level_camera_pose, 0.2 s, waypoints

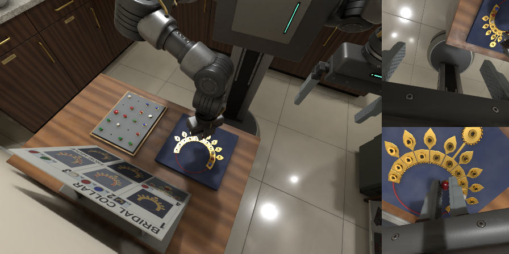R 58 595 323, -1 100 1, 92 0 40, 12. L 294 297 233, 0 100 0, -93 0 37, 110. Base. Camera 679, 2 85 52, 100 -3 0
R515649331499600501592500540012 L574574308500600500407500537110 B500500500

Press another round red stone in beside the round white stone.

R522652327500600500591500541000
